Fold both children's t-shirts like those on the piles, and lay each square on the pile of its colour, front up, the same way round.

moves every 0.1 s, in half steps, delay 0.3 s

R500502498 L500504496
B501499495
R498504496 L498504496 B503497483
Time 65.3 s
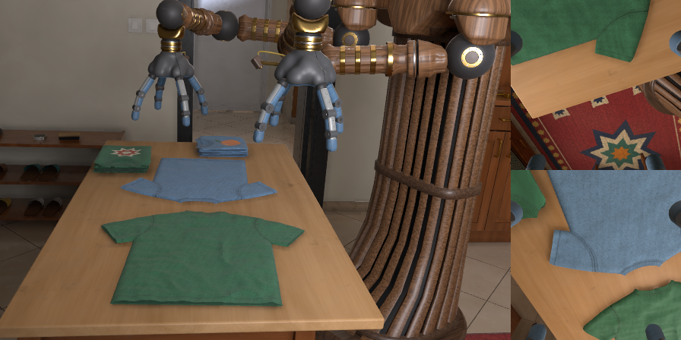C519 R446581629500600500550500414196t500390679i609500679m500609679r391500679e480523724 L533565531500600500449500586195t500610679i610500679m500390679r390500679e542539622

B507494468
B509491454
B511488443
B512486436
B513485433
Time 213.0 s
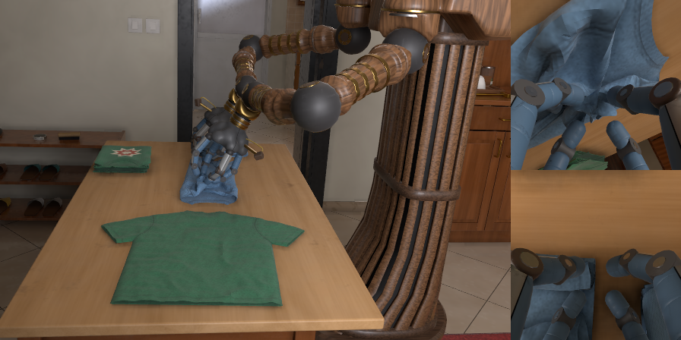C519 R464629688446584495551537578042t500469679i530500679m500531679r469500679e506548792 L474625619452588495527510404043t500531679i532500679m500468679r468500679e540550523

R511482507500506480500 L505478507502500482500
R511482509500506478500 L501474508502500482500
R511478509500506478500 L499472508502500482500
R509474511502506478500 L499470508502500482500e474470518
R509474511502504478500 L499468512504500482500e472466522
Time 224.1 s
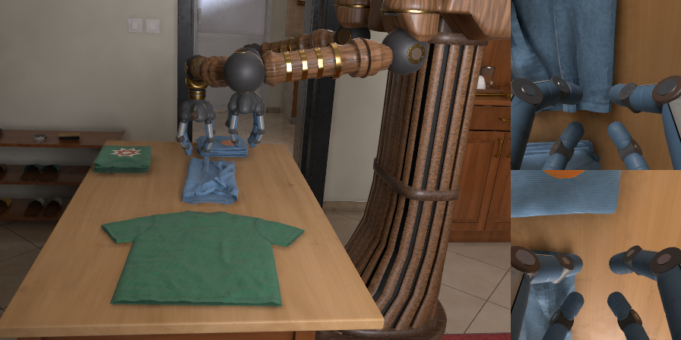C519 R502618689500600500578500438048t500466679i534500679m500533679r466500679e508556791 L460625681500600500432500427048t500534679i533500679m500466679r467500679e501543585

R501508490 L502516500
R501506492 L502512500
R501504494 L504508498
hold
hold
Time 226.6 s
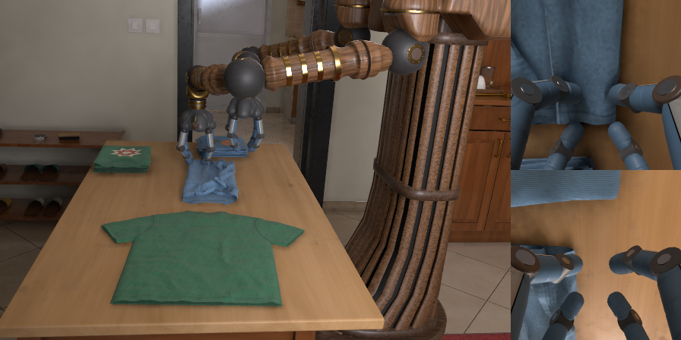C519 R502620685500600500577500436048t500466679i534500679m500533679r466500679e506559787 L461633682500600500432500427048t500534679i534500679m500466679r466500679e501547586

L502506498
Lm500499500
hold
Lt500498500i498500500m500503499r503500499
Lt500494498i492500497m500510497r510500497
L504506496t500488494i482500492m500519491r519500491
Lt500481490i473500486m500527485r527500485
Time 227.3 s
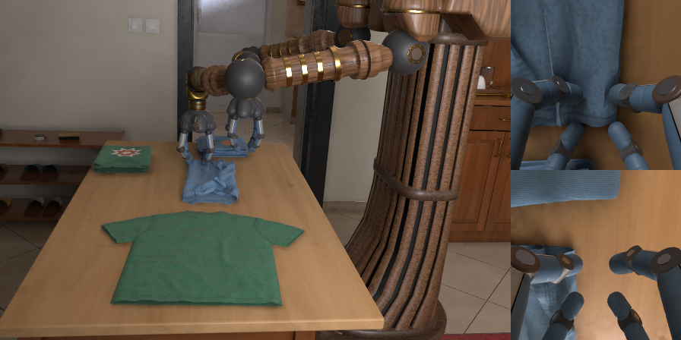C519 R502620685500600500577500436048t500466679i534500679m500533679r466500679e506559787 L461634682500600500432500427048t500534679i533500678m500466679r466500679e501548586

L504502496t500483491i475500486m500524486r524500486
L504502496i484500491m500515492r515500492
L504504496t500492497r512499494
L502506496i486499492m501513493
L502506496t500491496i485499492r513499493
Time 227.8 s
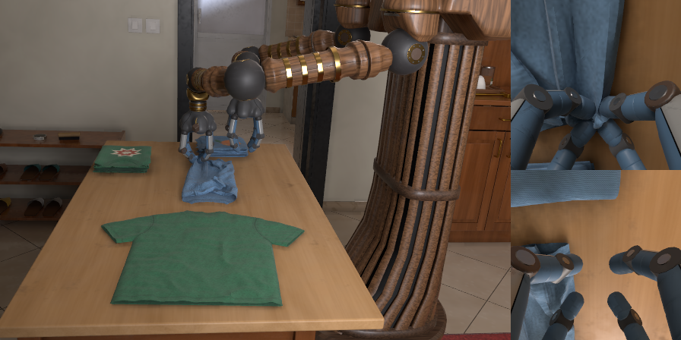C519 R502620685500600500577500436048t500466679i534500679m500533679r466500679e506559787 L461634682500600500432500427011t500518671i514501670m499487669r487501669e501548586

L504506496t500490495m501514492r514499492
Li484499491m501515492
L504506496t500489494i484499490r515499491
L506506497i483499490m501516491
Lr516499491
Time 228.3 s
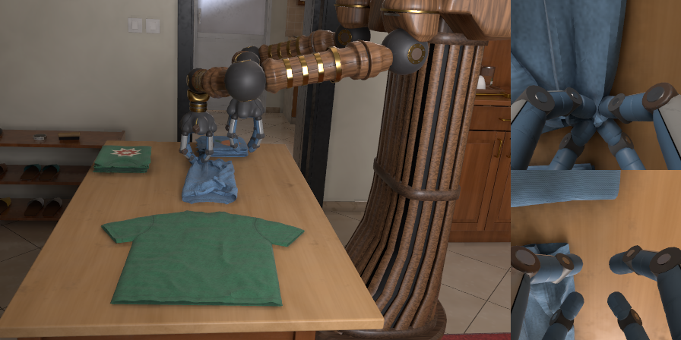C519 R502620685500600500577500436048t500466679i534500679m500533679r466500679e506558787 L461635681500600500432500427010t500517673i514501672m499487670r487501670e501549585

L505506494m501516490
L505506494t500488494i482499489
L507506495m501517490r517499490
hold
L504508496t500487493i481499488m501518489
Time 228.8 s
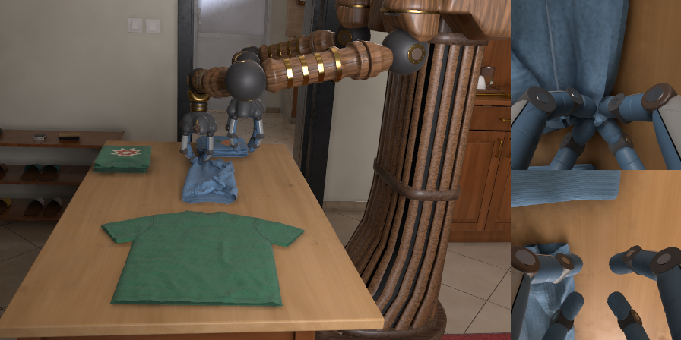C519 R502620685500600500577500436048t500466679i534500679m500533679r466500679e506559787 L462635681500600500432500427009t500517673i514501672m499488671r487501671e501549585

L505508494r518499489
L507508495
L507508495t500487492i480499487m501519488
Lr519499488
L504506496
hold
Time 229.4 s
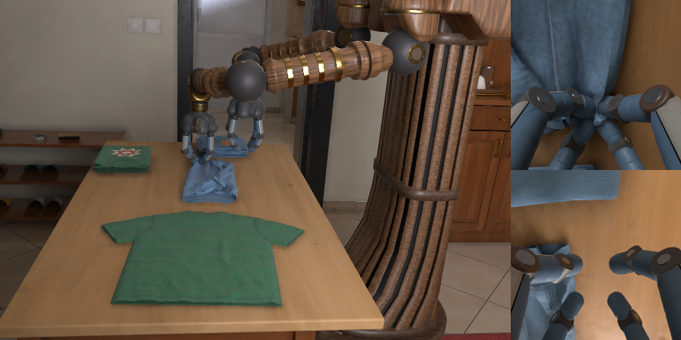C519 R502620685500600500577500436048t500466679i534500679m500533679r466500679e506559787 L462635680499600500432500427009t500516674i514501673m499487672r487501672e502549584

L504508496t500486492
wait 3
R498502498t500499500m500501500 L502506496501500494500m501520488
R496504498 L502506496501500486500
R492504497 L502504498502500482500
R490504497500498500500 L500504498502500480500i479499486m501520487
R486504499 L500502498504500478500
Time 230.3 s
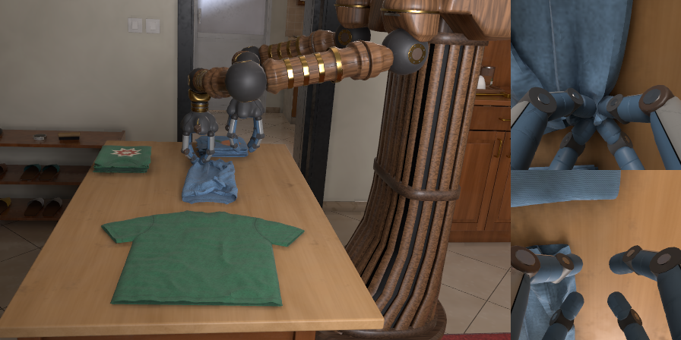C519 R501620685500600500577500436048t500466679i534500679m500534679r466500679e506559787 L463635680501600500432501427009t500516675i514501673m499487672r487500672e502549584

R484506499 L502500498504500476500t500486491r520499487
R480508496 L500500498502502474500
R480508496500498500500 L498500498502502472500
R478510496 L500500498502500472500e494504550
R478512496 L500498498502500472500
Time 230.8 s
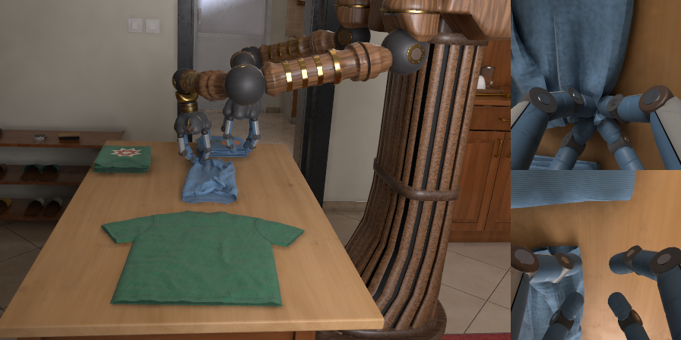C519 R498621685500600500577500437049t500466679i534500679m500534679r466500679e506559787 L463634680520598503434516427008t500516675i514502674m499488673r487501673e502552588

R478514496502498502500 L498498498502500474500
R480518498 L498500498502500474500
R484520497500498500500 L500500498502500476500
R486522497e504500504 L502498500500500478500
R490522497 L500498498499500484500
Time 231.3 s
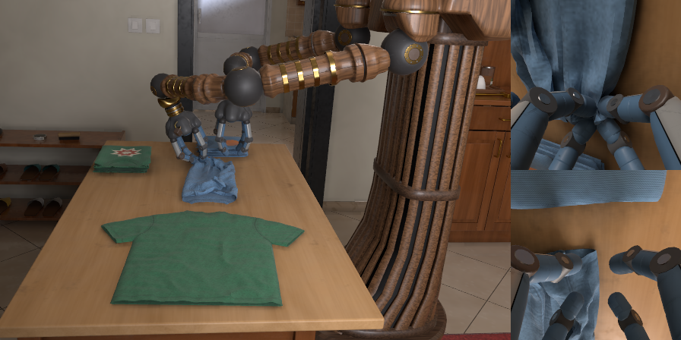C519 R491624684500600500578500438049t500466679i534500679m500534679r466500679e505559786 L463633680545589505440534428008t500516675i514502674m499488673r488501673e501555599

R494522497 L502498498501500492500
R500522498
R500520498
R500512498
L502500498
